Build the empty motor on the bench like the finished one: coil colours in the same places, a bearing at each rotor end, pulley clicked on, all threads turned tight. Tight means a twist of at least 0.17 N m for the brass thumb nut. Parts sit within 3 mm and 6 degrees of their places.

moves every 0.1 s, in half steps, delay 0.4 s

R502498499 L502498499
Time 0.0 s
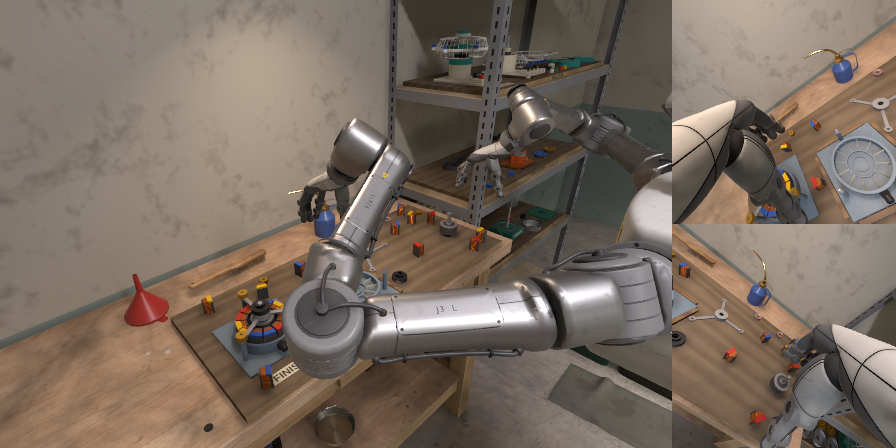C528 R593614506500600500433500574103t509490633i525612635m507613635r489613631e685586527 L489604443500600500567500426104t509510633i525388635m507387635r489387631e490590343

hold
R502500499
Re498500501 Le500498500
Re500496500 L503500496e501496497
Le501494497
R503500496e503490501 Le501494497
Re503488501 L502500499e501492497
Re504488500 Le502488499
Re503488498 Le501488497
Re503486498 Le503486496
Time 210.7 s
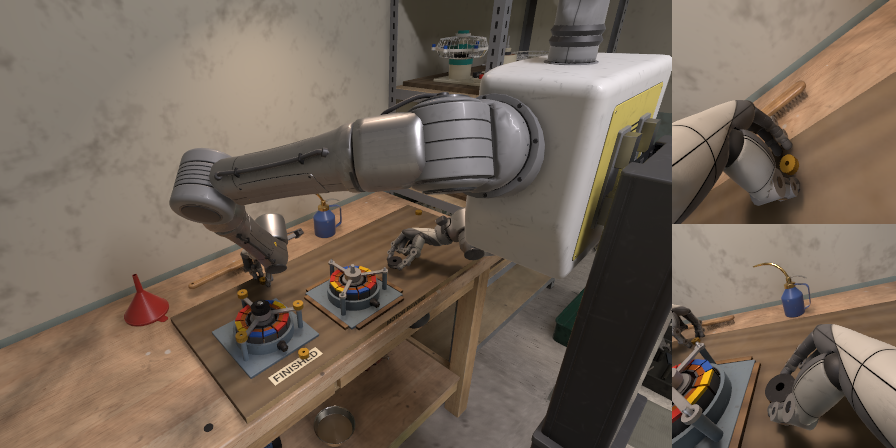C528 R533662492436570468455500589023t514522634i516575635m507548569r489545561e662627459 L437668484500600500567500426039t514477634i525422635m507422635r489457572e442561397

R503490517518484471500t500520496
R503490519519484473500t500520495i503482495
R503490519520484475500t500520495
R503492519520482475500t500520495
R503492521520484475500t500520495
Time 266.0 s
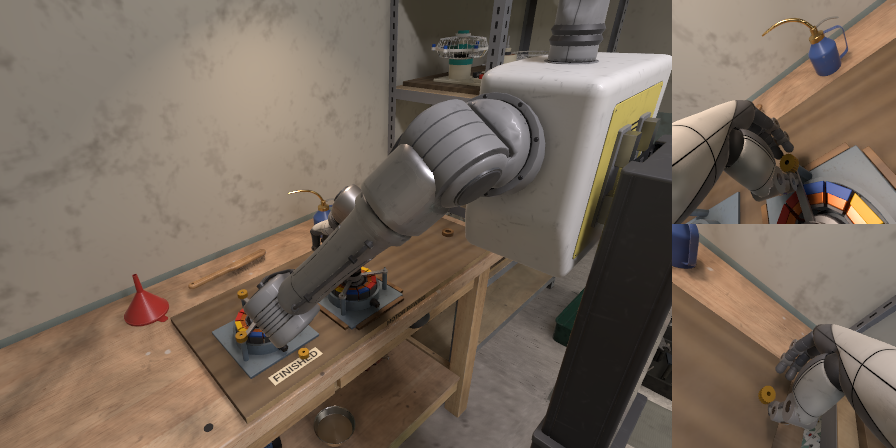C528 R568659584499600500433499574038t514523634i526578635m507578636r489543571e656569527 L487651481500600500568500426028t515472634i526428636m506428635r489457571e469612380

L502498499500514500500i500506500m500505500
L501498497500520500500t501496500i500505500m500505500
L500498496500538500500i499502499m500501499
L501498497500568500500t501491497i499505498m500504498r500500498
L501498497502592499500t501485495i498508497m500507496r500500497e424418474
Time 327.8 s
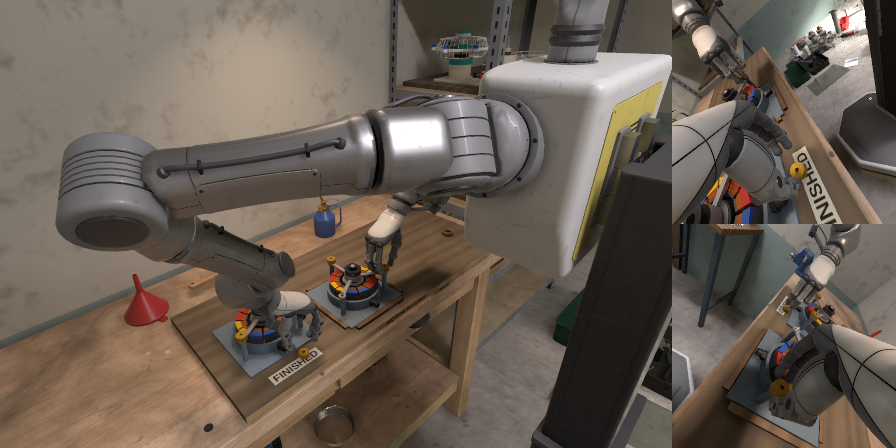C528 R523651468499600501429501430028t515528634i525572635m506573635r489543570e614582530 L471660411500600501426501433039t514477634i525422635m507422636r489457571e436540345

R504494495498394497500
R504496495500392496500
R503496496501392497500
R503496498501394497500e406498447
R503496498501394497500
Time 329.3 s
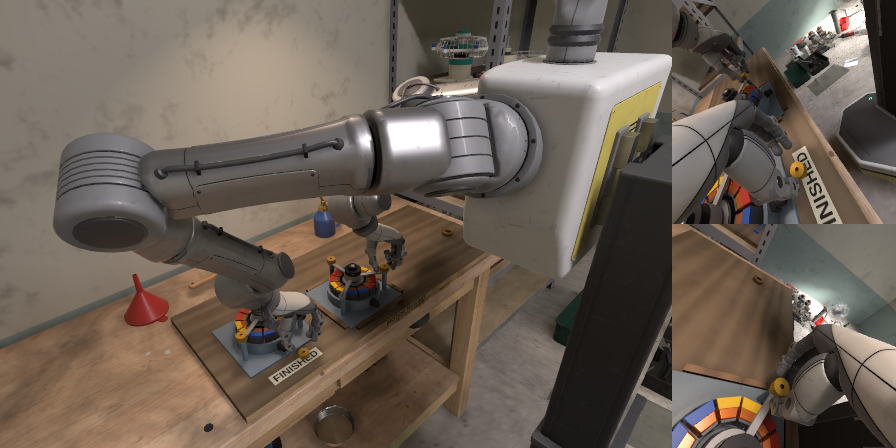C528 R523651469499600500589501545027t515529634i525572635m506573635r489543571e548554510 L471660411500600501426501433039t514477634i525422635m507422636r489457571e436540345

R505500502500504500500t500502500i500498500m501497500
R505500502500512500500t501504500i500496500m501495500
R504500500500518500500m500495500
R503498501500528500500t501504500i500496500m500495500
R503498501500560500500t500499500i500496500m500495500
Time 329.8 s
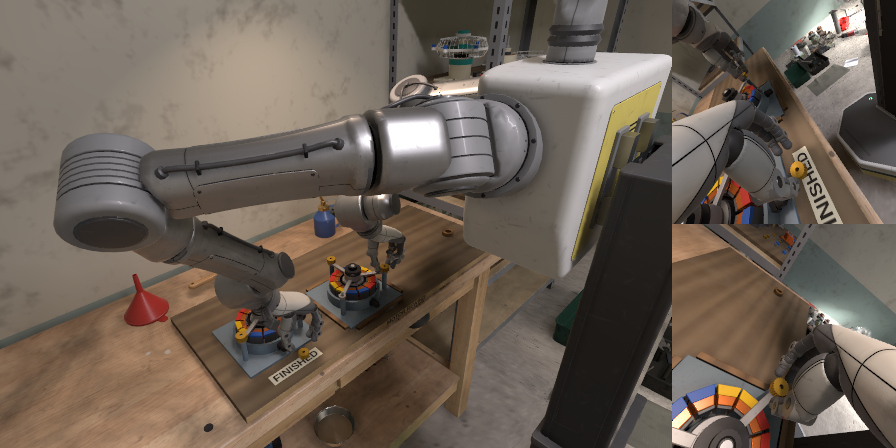C528 R523650469499600500583500556027t515529634i525572635m506573635r489543571e546552508 L471660411500600501426501433039t514477634i525422635m507422636r489457571e436540345

R503500501498592501500i500496500m500499500e532516528
R503500501498608501500t501506498i500499499m499497498
R502498499498612501500t501513497i499497498m499494497r500500497
R502498499498614501500t502518495i499494498m499491496e567514550
R504498500498614501500t501516496i499493498r500500497
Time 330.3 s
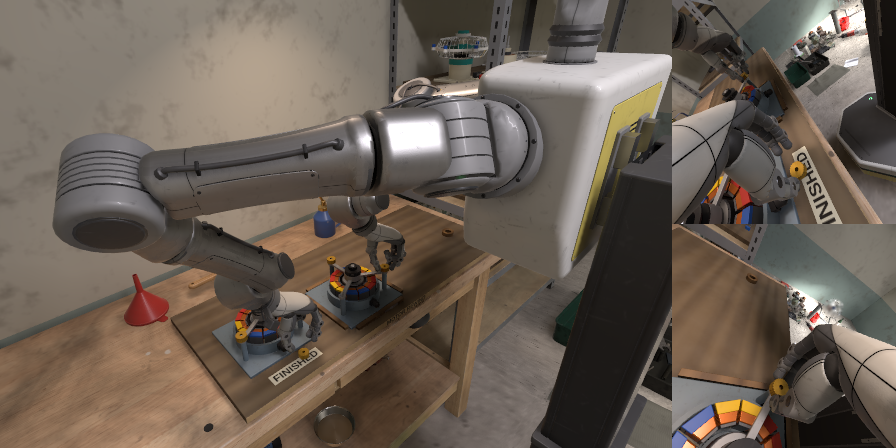C528 R523650469500600501597500524020t515530634i526567635m507567636r489543571e549555511 L471660411500600501426501433039t514477634i525422635m507422636r489457571e436540345

R504498500498612501500t501515496r500500497
R504498500498612501500t501515496r500500497e590506551
R503498501498612501500t501515496r500500497
R503498501499612503500t500515496r500501497e591494541
R503498501499608503500t500514496i498493498r500501497
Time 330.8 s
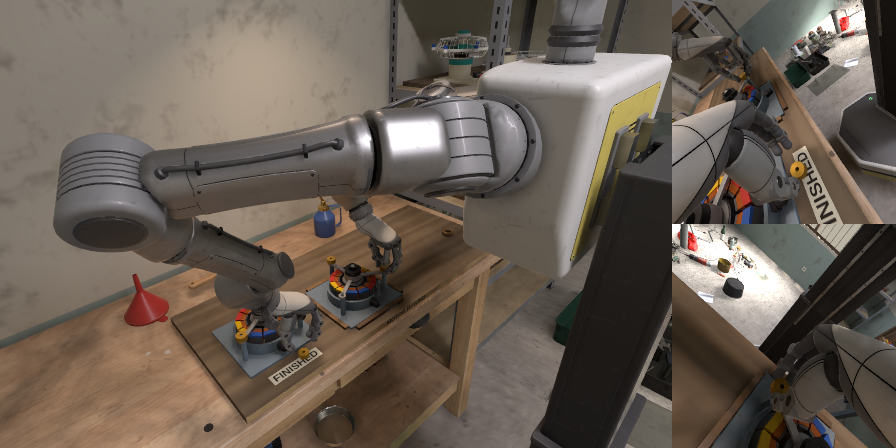C528 R523651469500600501570501429017t516533634i526566635m506567635r489543568e565558523 L471660411500600501426501433039t514477634i525422635m507422636r489457571e436540345

R503498501497602504500t500514495m500491496r500501497e598526524
R503498498497598504500t500514495i498492497r500501498e630598503
R503498498497598504500t500514495e640642477
R502498499500602504500t500515496m500492497r500502499
R502498499502606503500t500515496i499493498
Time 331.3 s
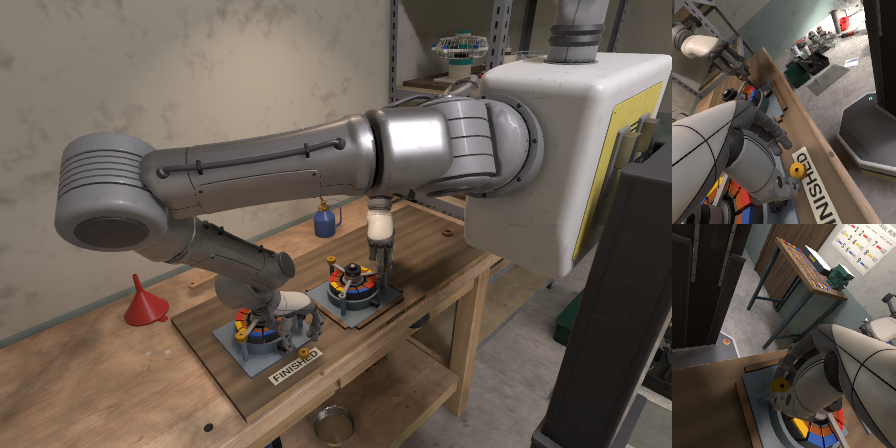C528 R523651469501600502477502403016t516534634i526567635m506567635r489544563e588557534 L471660411500600501426501433039t514477634i525422635m507422636r489457571e436540345

R502498499502612503500t500514496
R501498502502614503500t499514496
R501498502502614503500t499514496
R501498502504614503500t499514496
R501498502504616503500t499514496
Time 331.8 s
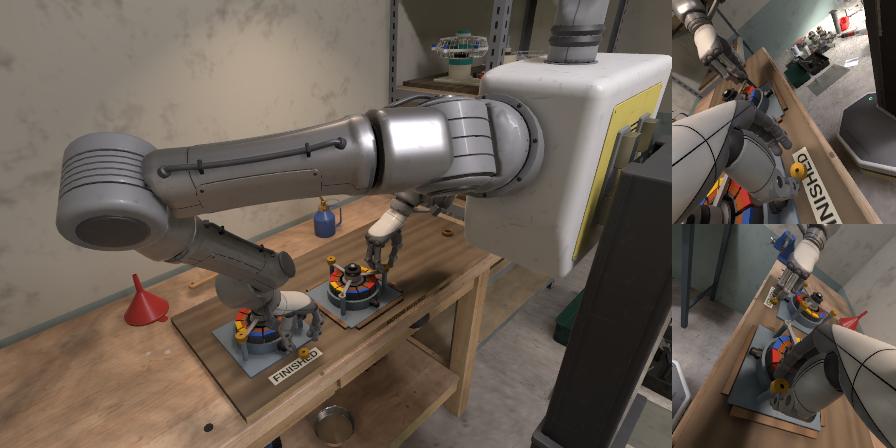C528 R523651469502600500408501460016t516534634i525567635m506567635r489547560e619590526 L471660411500600501426501433039t514477634i525422635m507422636r489457571e436540345

R501496502503616501500t499515495e444584357
R503496501503594501500t499515495
R504496500504550500500t499516495
Rt499516495
Rt499515495
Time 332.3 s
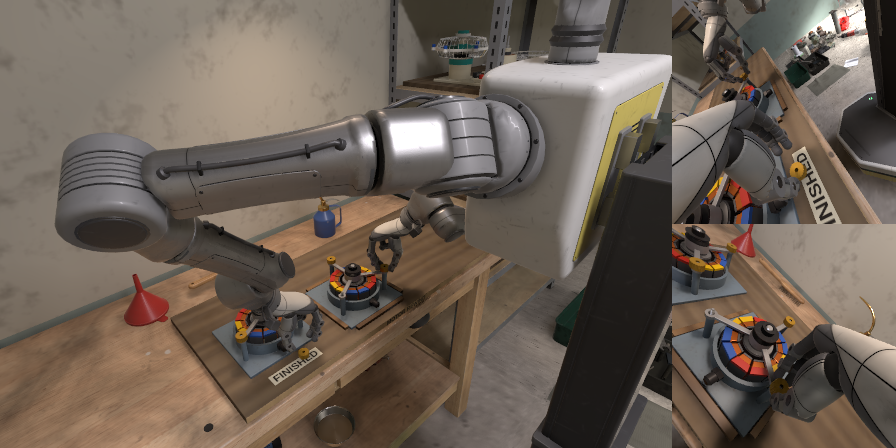C528 R523651469499600499420500559017t516533634i525566635m506566635r489547560e623623492 L471660411500600501426501433039t514477634i525422635m507422636r489457571e436540345

Rt499515495
R504496503500496500500t499509498i499496499m500496499
R504496503500486500500t500501500i500499500m500499500
R504496503502464499500t500499500i500501500m500501500
R503498501500430500500e535458592
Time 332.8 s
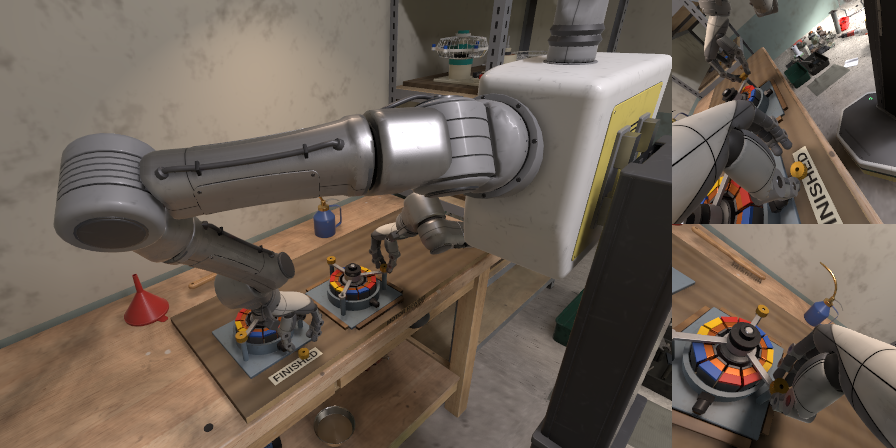C528 R523651469499600500443500582016t516533634i525566635m506566635r489547560e616631477 L471660411500600501426501433039t514477634i525422635m507422636r489457571e436540345

R503498501500404500500t500499500i500501500m500501500
R504498503500396500500i500501500m500501500
R503498501498394501500t500498500i500503500m500503500e526398630
R503496498497394502500
R503494498496394500500
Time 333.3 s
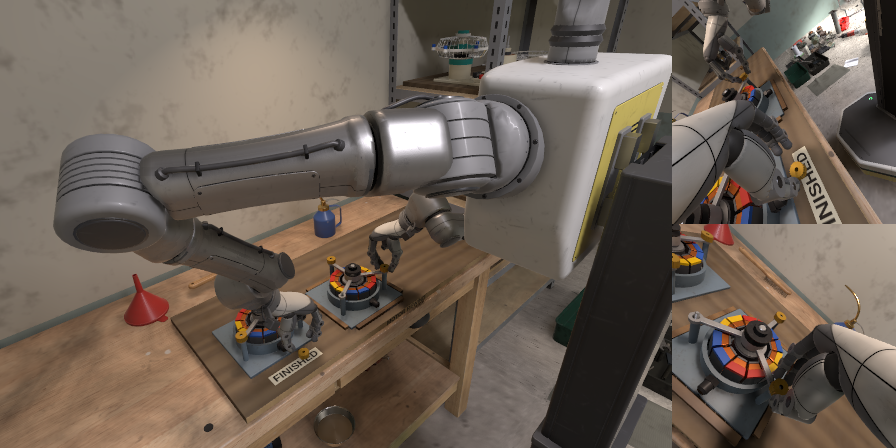C528 R523651469500600501417500556020t515531634i526568635m506568636r489547560e620626487 L471660411500600501426501433039t514477634i525422635m507422636r489457571e436540345

R503496498497394499500i500501500m500502500r500498504
R502496499497394499500i500501500r500499505
R501496502497394499500i500501500r500499506
R502496503497396499500r500499506
R502496503497400499500e370376517
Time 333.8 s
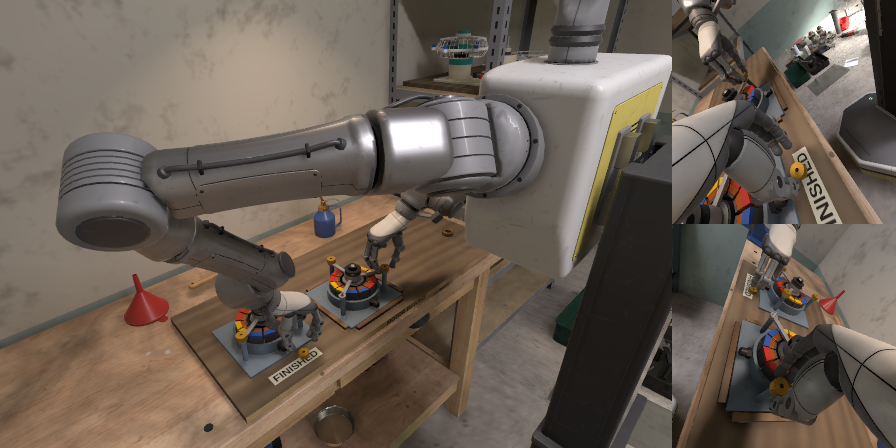C528 R523651469500600502407501463025t515529634i526571635m506571636r489547561e623600519 L471660411500600501426501433039t514477634i525422635m507422636r489457571e436540345

R501494502499400498500m501502500r500499503
R503494496498396497500
R503494494498394497500m500501500
R504496495499394498500
R503496496499394498500e405502452
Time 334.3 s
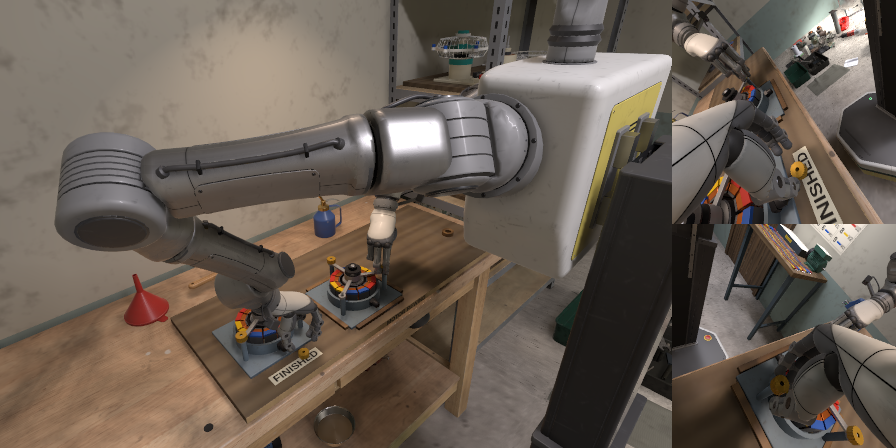C528 R523651470499600502475501403027t515529634i526572635m506571635r489544569e596563535 L471660411500600501426501433039t514477634i525422635m507422636r489457571e436540345

R501496497501394497500r500500501
R503498496501394497500e410490445
R503498498502394499500
R503498498502394499500
R503498498502392499500e439486452
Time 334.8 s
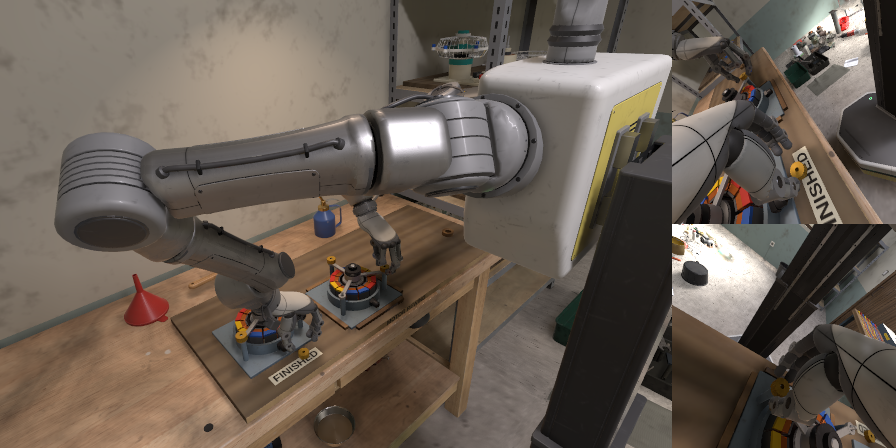C528 R523651469499600500565501424027t515529634i526572635m507573635r489544570e572560527 L471660411500600501426501433039t514477634i525422635m507422636r489457571e436540345

R503498498502394499500
R502498499503394501500
R502498499503410501500
R503498498502450499500
R504498500502484499500
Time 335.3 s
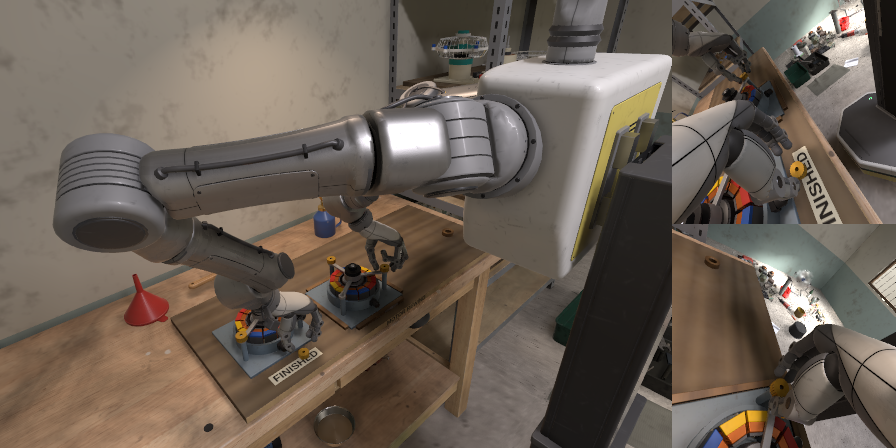C528 R523651469499600499599501511027t515529634i526572635m507573635r489544571e554557514 L471660411500600501426501433039t514477634i525422635m507422636r489457571e436540345

R504498500
Re496494497
hold
hold
hold
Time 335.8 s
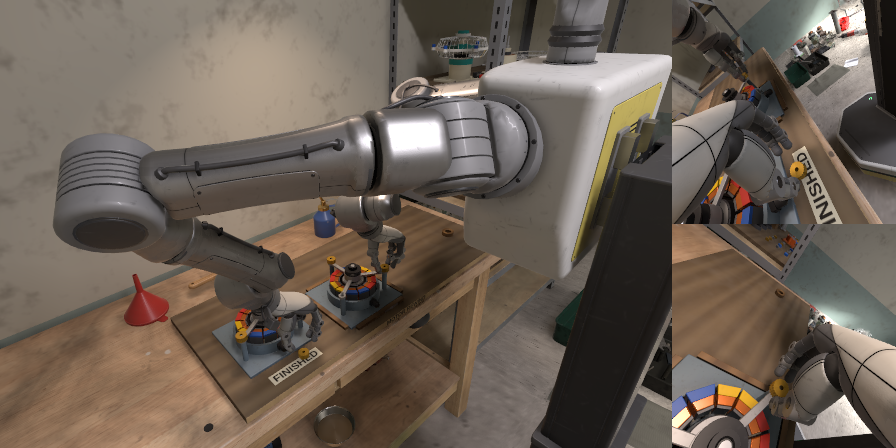C528 R523650469500600500581500558027t515529634i526572635m507573635r489544571e547554509 L471660411500600501426501433039t514477634i525422635m507422636r489457571e436540345

R503500498500506500500t500501500m500499500
R503500498500512500500t501504500i500496500m500495500
R503498498500518500500
R502498499498526501500t501504500i500495500m500495500
R503498501498556501500t500499500i500495500m500495500
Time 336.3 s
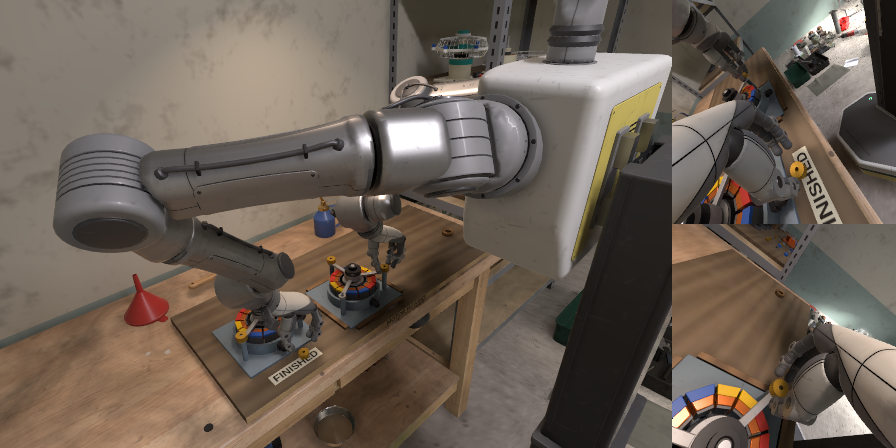C528 R523650469500600501582500558027t515529634i526572635m507573635r489544571e547553509 L471660411500600501426501433039t514477634i525422635m507422636r489457571e436540345

R503498501501586502500t500502499i500499499m500499499
R503500501500600500500t501510497i499497498m500497498r500500498e538518532
R503500501498602501500t501516496i498494498m500494497r500500497
R503498501498604501500t501516496i498493498m500493497r500500497
R504498500498604501500t501515496i499492498r500500497e567514547
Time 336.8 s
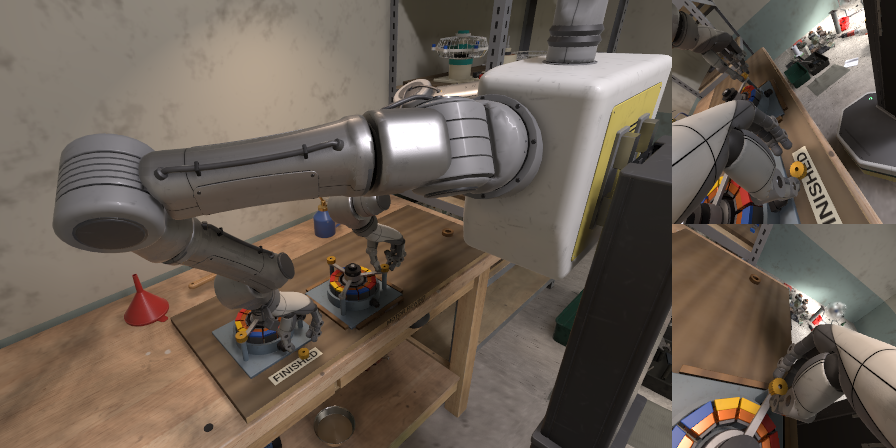C528 R523650468500600500596500527020t515531634i526567636m507567636r489544571e549555511 L471660411500600501426501433039t514477634i525422635m507422636r489457571e436540345

R504498500498604501500t501515496r500500497
R504498500498602501500t501515496r500500497e578508546
R504498500498604501500t501515496r500500497
R504498500499604503500t501515495r500501497
R504500500499602503500t501515495r500501497e588494538
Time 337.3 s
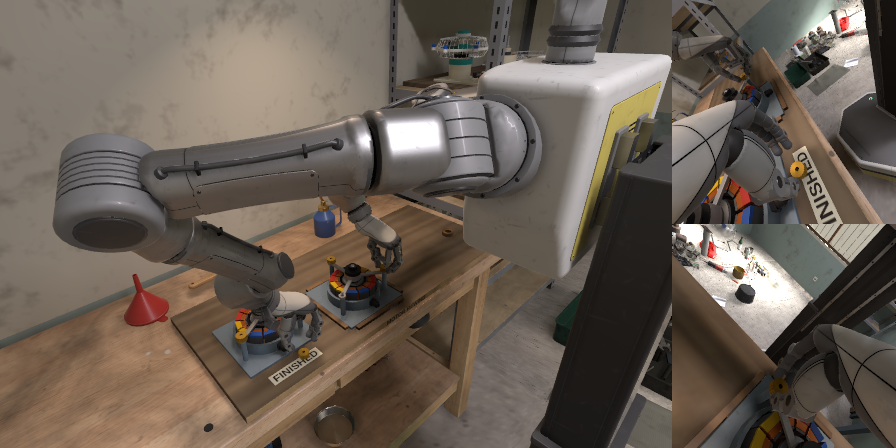C528 R523651469500600501578501437017t516534634i526567635m507566635r489544567e563560521 L471660411500600501426501433039t514477634i525422635m507422636r489457571e436540345

R504500500499602503500t501515496r500501497
R504498500499602503500t500515496e600534520
R505498497497598504500t500515496r500501499e625590502
R505498497497600504500t500515496
R505498497500602504500t500515495
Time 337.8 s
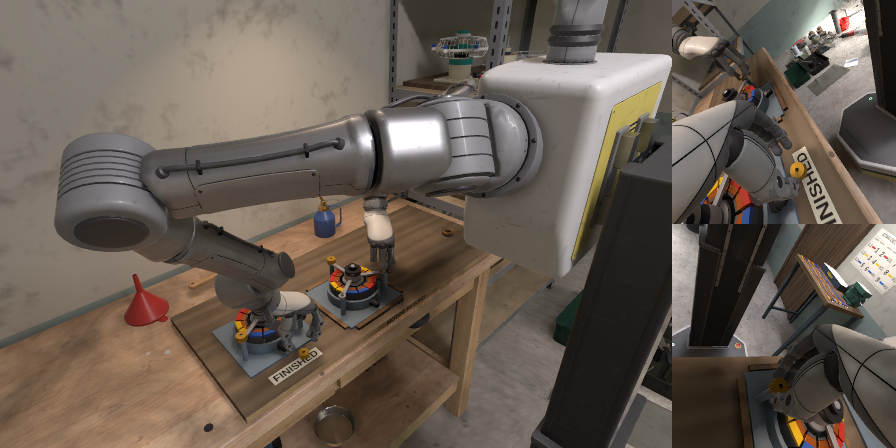C528 R523651469501600502494502400016t516534634i526567635m507566635r489545562e585560533 L471660411500600501426501433039t514477634i525422635m507422636r489457571e436540345

R504498495500604504500t500515495
R503498496500604504500t500515495
R503498496502604503500t500515496
R503498496504604503500t500515496
R501498497504604503500t500515496
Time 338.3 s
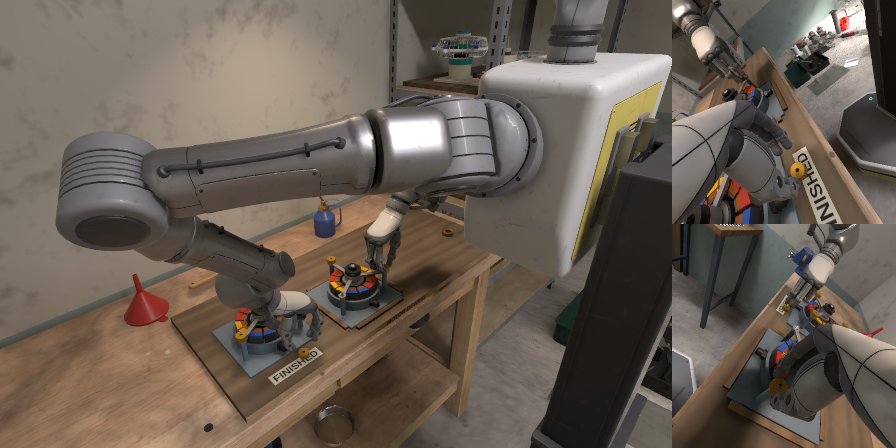C528 R523651469501600500417501445016t516534634i526567635m507567635r489546561e614582530 L471660411500600501426501433039t514477634i525422635m507422636r489457571e436540345

R501498497503606501500t500515495
R501498497503606501500t500515495e450584368
R501498497503600501500t500515495
R501498497504566500500t500515495
Rt500515495m499494498
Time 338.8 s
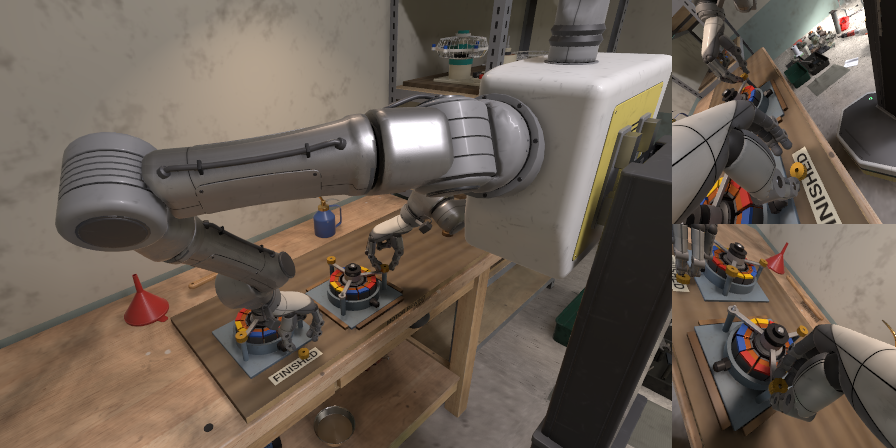C528 R523651469500600499407500537016t516534634i526567635m507566635r489546561e625616502 L471660411500600501426501433039t514477634i525422635m507422636r489457571e436540345

Rt500515495
R502496499t500515495
Rt500512496i499494498m500495498
R502498499500492500500t500505499i499498499m500498499
R502498499500478500500t500499500i500501500m500501500
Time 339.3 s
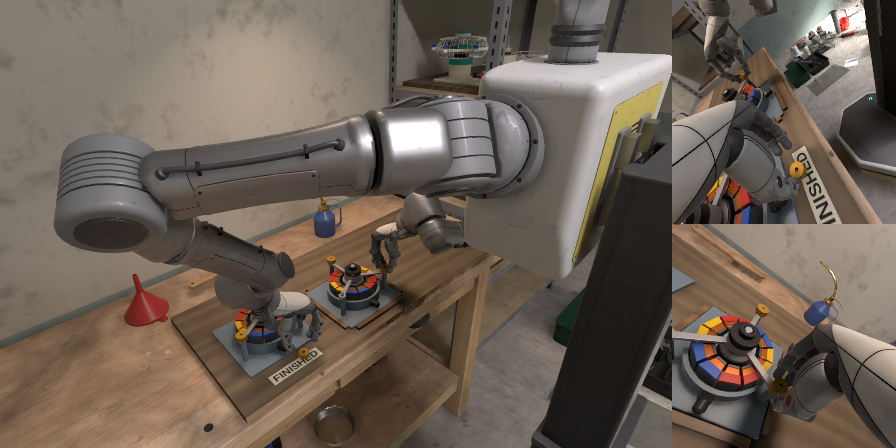C528 R523651469500600500443500582016t516534634i526566635m506566635r489546561e616630478 L471660411500600501426501433039t514477634i525422635m507422636r489457571e436540345

R502498499500448500500e530470570
R503498501500416500500i500501500m500501500
R504498503498398501500t500499500i500501500m500501500e546422628
R503498501498396501500t500498500i500503500m500502500
R504496500498396501500e515392626
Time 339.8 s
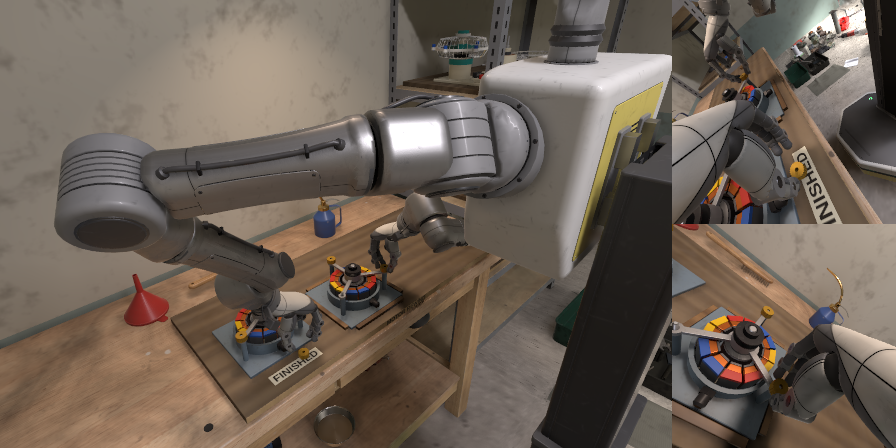C528 R523651468500600500433500574019t516532634i526567635m506568635r489546561e617630480 L471660411500600501426501433039t514477634i525422635m507422636r489457571e436540345

R504496500498396501500
R503496501497396499500i500501500m500502500r500499503
R502496499497396499500i500501500r500499506
R503496501496394500500i500501500m501502500r500498507
R501496502497396499500i500501500r500499506
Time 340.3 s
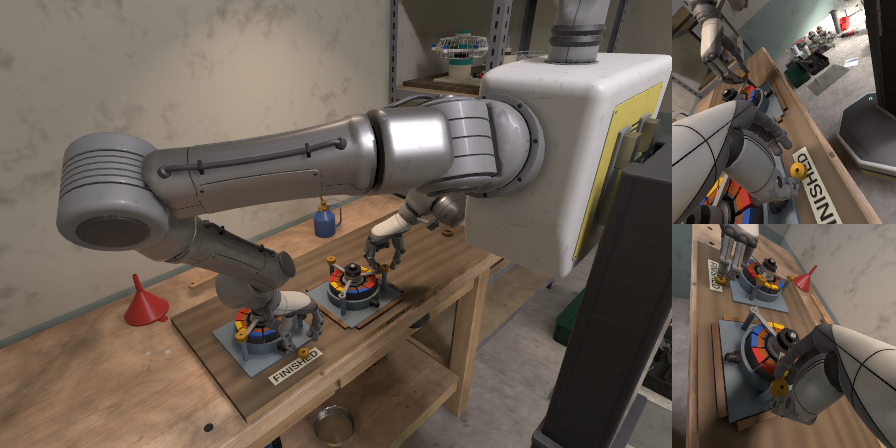C528 R523651468500600502400500492024t515530634i526570635m506570635r489546561e625610510 L471660411500600501426501433039t514477634i525422635m507422636r489457571e436540345

R500496504499400498500r500499504e363352533
R500496504499402498500r500500503
R502494499498398497500
R503494496498396497500r500500501
R504494495499394498500
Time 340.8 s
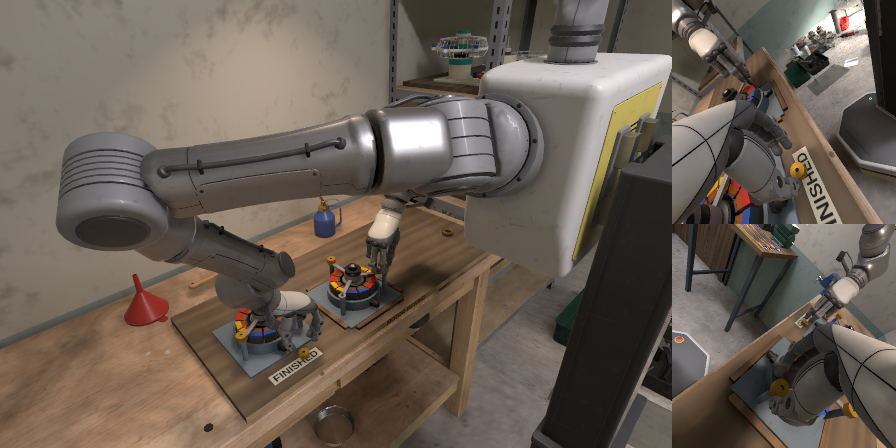C528 R523651469499600502449501414026t515529634i526572635m507572635r489544569e606572534 L471660411500600501426501433039t514477634i525422635m507422636r489457571e436540345

R503496496501394497500
R503498496501394497500e403500449
R501498497501396497500
R502498499503396498500
R502498499503394498500e424488446
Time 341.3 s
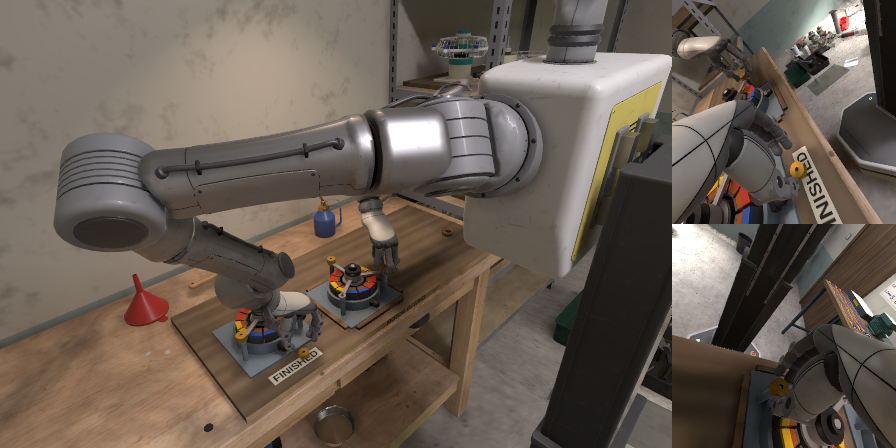C528 R523651469498600500540501408026t515529634i526572635m507572635r489544571e579559530 L471660411500600501426501433039t514477634i525422635m507422636r489457571e436540345

R504498500502394499500
R504498500502394499500e442482452
R502498499504394500500
R502498499504398500500
R503498498502430499500
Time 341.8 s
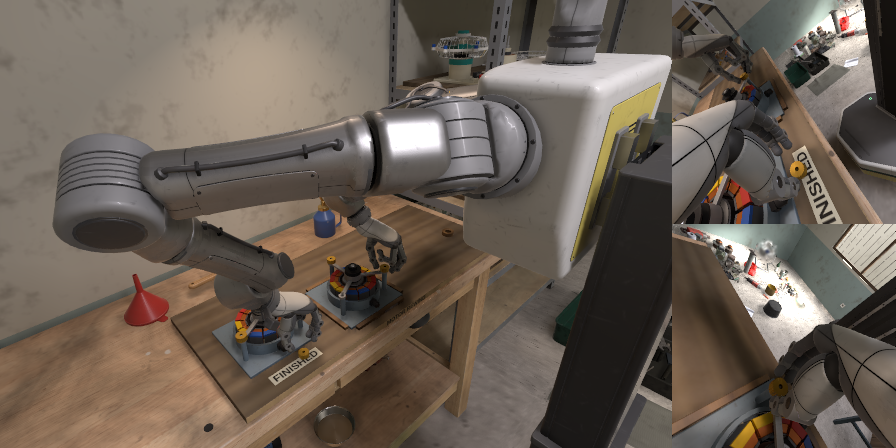C528 R523651469499600499598501480026t515529634i526572635m507572635r489544571e558558518 L471660411500600501426501433039t514477634i525422635m507422636r489457571e436540344

R503498498500470500500
hold
hold
R501498502502506499500t500502500i500498500m500498500
R501498502502512499500t501504500i500496500m500495500
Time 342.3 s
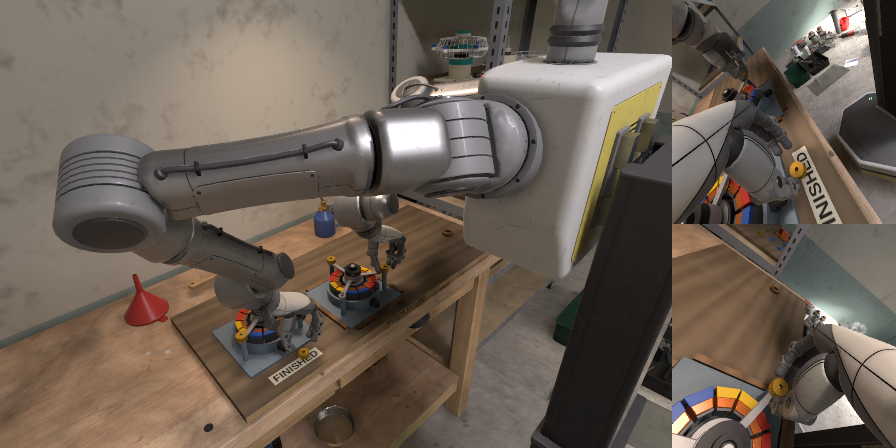C528 R523650468500600500583500555026t515529634i526572635m507572635r489544571e547554509 L471660411500600501426501433039t514477634i525422635m507422636r489457571e436540345

R503498501501518502500
R504498500498528501500t500503500i500496500m500495500
R503500501498560501500t500498500i500496500m499500500
R503500501500592500500t500501500i499501500m500499500e531516526
R503500501500608500500t501507498i499498499m500496498r500500499
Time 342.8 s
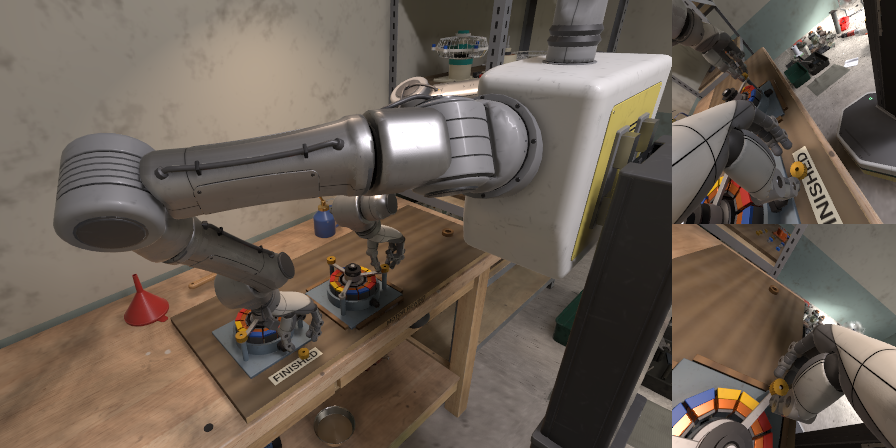C528 R523650469500600501586500551021t515532634i526569635m507569635r489544571e547554509 L471660411500600501426501433039t514477634i525422635m507422636r489457571e436540345

R503498501498612501500t501514496i499495498m500493497r500500497
R503498501498612501500t501517495i499492498m499491496e569516551
R504498500498612501500t501515496r500500497
R504498500498612501500t501515496r500500497e584506552
R504498500498612501500t501514496m500492497r500500497
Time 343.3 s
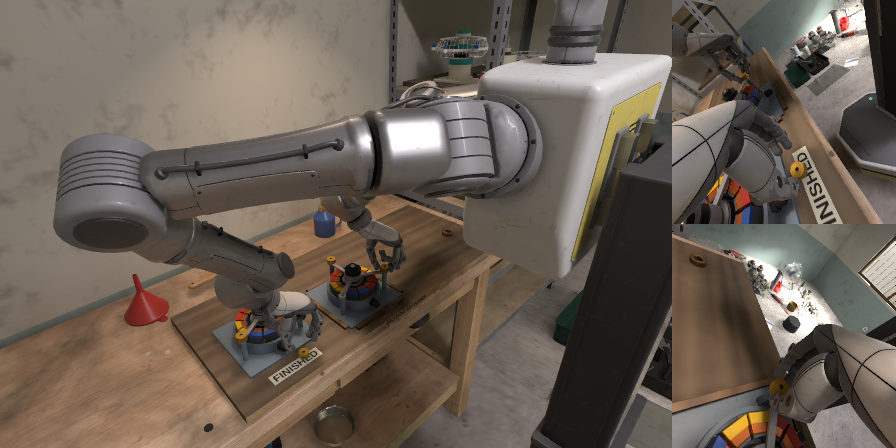C528 R523651469500600501598500482019t516533634i526568635m507568635r489544571e554557515 L471660411500600501426501433039t514477634i525422635m507422636r489457571e436540345

R503498501499612503500t501515496r500500497
R503498501499612503500t501515495r500501497e594494542
R503498501499608503500t501515496r500501497
R502498499499604503500t500514496r500501497e604536522
R503498498497604504500t500514496i498492497e635604501
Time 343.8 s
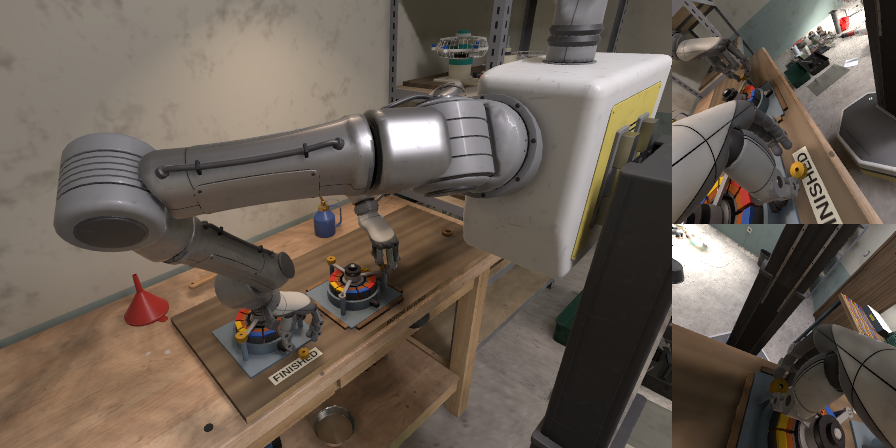C528 R523651469501600501535501406017t516534634i526567635m506567635r490544566e574560528 L471660411500600501426501433039t514477634i525422635m507422636r489457571e436540345

R503498498498604505500t500514495r499501498
R503498498500608504500t500515495
R501498497500612504500t500515495r500501499
R499498498502614503500t500515496e580668385
R500496500502614503500t500515495i499493498r500501500
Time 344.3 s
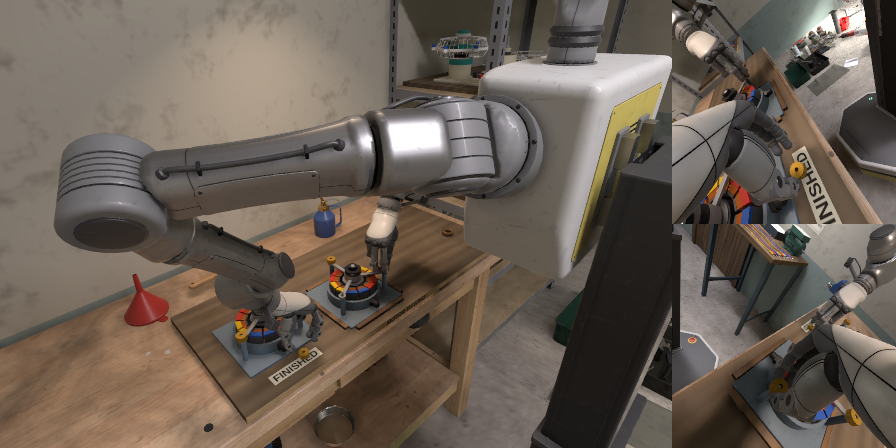C528 R523651469502600500441501419017t516534634i526567635m506567635r489545561e602568535 L471660411500600501426501433039t514477634i525422635m507422636r489457571e436540345

R500496500504614503500t500515495
R500498500504614503500t500515495
R500496500504614503500t500515495
R502496499503612501500t500516495m500494498e438576359
R502496499504580500500t500516495
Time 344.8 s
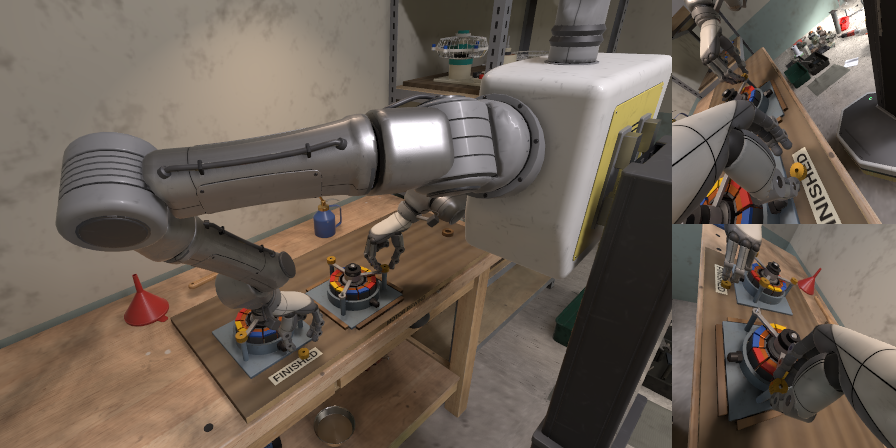C528 R523651469501600499400501508017t516534634i526567635m506567635r489547560e626608511 L471660411500600501426501433039t514477634i525422635m507422636r489457571e436540345

R502496499504536500500t500516495
R503496501t500516495
Rt500516495
Rt500514496i499494498
R503496501500492500500t500506498i499497499m500497499
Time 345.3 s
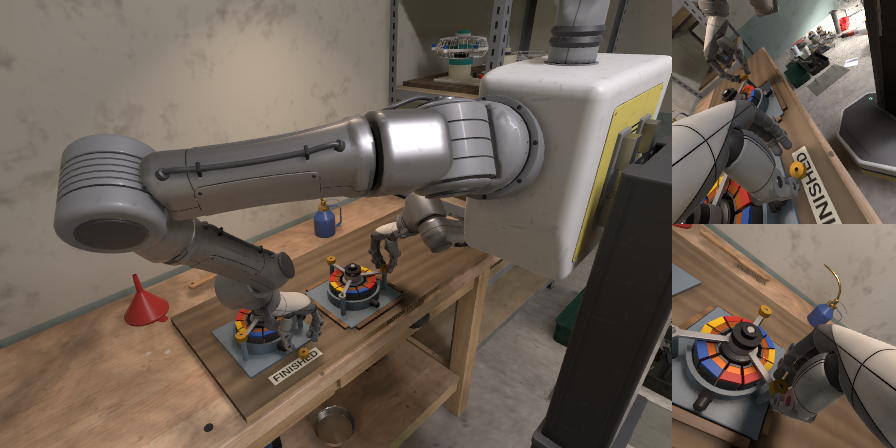C528 R523651468500600499441500581017t516533634i526566635m506567635r489547560e617631477 L471660411500600501426501433039t514477634i525422635m507422636r489457571e436540345

R501496502500482500500t500499500i499500500m500501500
R501496502502452499500i500501500
R503498501501416502500m500501500e543448606
R504498500500394500500t500500499i501502500m500501500
R505496502498388501500t500499500i500503500m500502500e536402640
